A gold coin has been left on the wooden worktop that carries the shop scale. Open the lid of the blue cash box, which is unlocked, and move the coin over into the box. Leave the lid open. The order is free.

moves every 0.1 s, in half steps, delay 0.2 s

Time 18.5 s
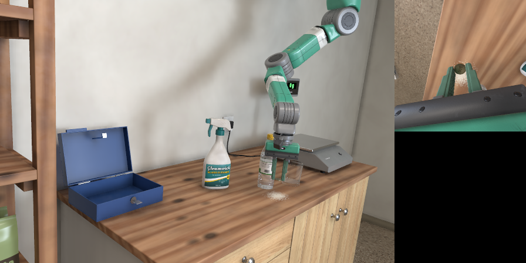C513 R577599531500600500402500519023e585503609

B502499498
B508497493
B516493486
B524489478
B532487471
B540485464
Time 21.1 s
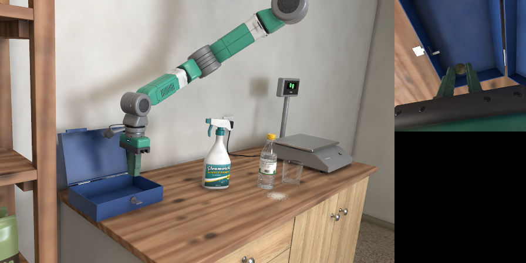C513 R453599517500600500432500574023e506503575

hold
R500520500
R502544499500498500500
R502568496
R501578497
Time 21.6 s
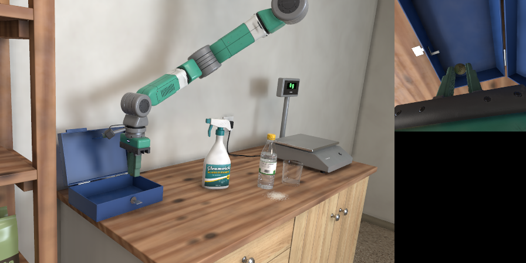C513 R453602518500600500432500573023e507505573

R501568497501498502500
R499550498
R499530498
R502518499
R499510503
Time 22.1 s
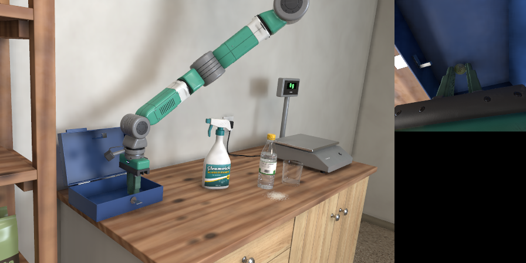C513 R453618517500600500431500572023e509510560

hold
R500502500
hold
R500502500500500500518
hold
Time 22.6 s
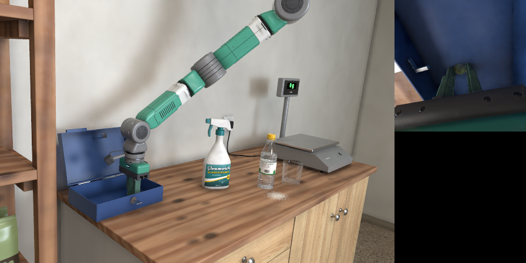C513 R453620517500600500431500572023e510510559

hold
hold
R502496499
R502476499
R497450499e488480549
R497420502e482470567
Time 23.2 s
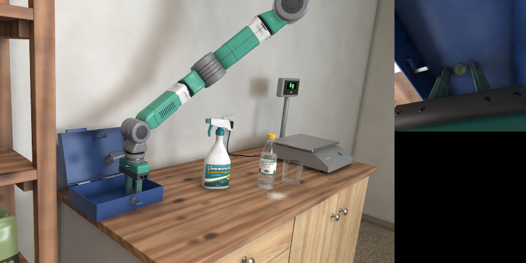C513 R454619517500600500431500572041e509510561

R502402499e483466571
R513394490e486466565
R524396478e488468549
R538404465e490472534
R544416457e490478518
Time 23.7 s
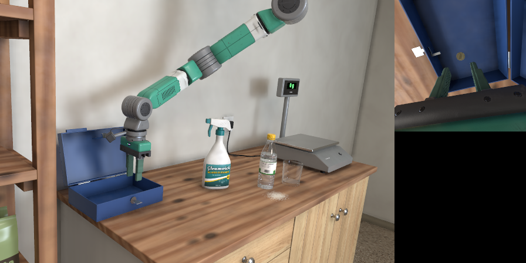C513 R455596515499600500431499572041e505502578

R540434462e491484508
R528456473
R515478486
R506492494
hold
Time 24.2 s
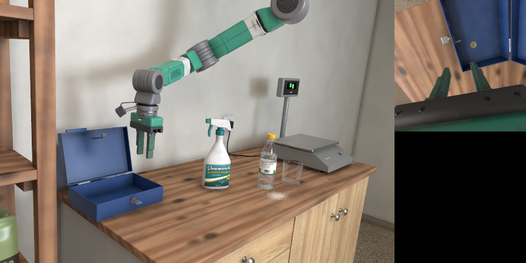C513 R464578507499600500431499572041e504498581

hold
hold
hold
hold
hold
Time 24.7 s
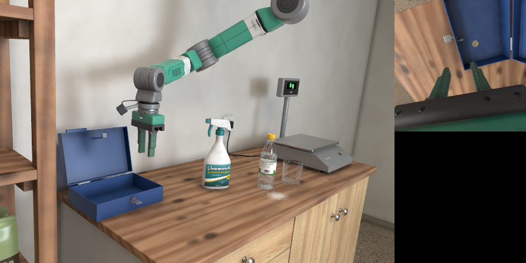C513 R464578507500600500431500572041e504498581

hold
hold
hold
hold
hold
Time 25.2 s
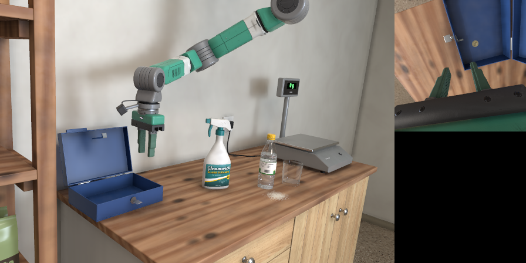C513 R464578507500600500431500572041e504498581

done
